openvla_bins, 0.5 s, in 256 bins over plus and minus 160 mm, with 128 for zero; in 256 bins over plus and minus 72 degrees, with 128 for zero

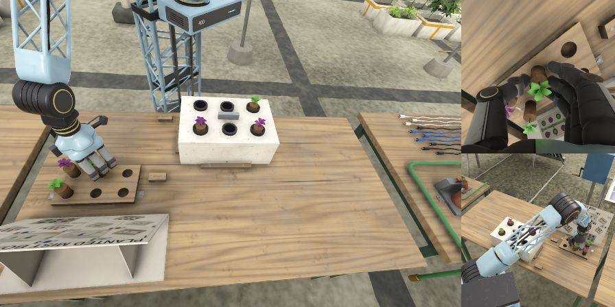R -447 38 706, -9 59 80, 81 51 -28, 31, tips 0 -27 176, 30 25 178, 0 28 178, -30 24 177. Camera 716, 12 -58 -81

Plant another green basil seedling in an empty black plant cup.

163 81 102 128 128 128 26 128 128 128 128 128 128 128 128 128 128 128 128
